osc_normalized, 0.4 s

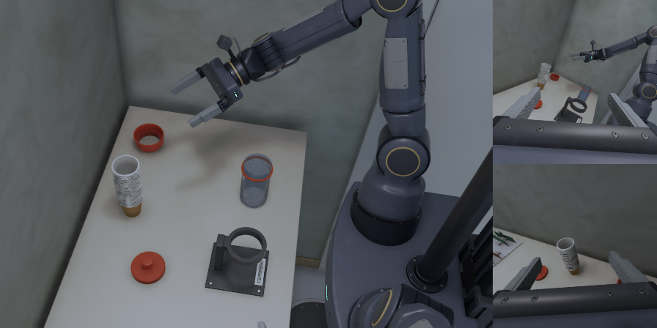R 549 -236 1074, 76 52 -39, 53 -84 -9, 110. L 372 298 1115, 30 -95 -7, -91 -30 28, 110. Base. Camera 353 633 1968, 3 -63 -78, -99 -14 7

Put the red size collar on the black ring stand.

[0.222, -0.282, -0.508, -0.146, 0.167, -0.275, -1.00, 0.000, 0.000, 0.000, 0.000, 0.000, 0.000, -1.00, 0.000, 0.000, 0.000]
